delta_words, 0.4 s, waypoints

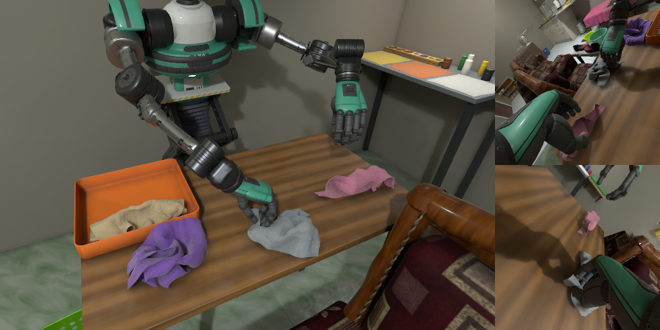R 24 515 524, 7 99 -11, 93 -2 36, 0, tips 16 43 122, 21 59 124, 4 58 124, -13 55 122, -28 57 109. L 242 385 710, 0 100 1, 6 -1 100, 44, tips 15 -17 124, 21 -77 125, 4 -77 125, -13 -78 122, -28 -79 110. Base. Camera 541, 0 56 83, 100 -1 0

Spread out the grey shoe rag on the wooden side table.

R left 4 up 36 away 6 cw 3 tipleft 1 open 1t500505498i500496499m500499500r500501500l500500500 L right 0 tipaway 0 open 1t500500500i500501500m500501500r500500500l500500500 B500500500
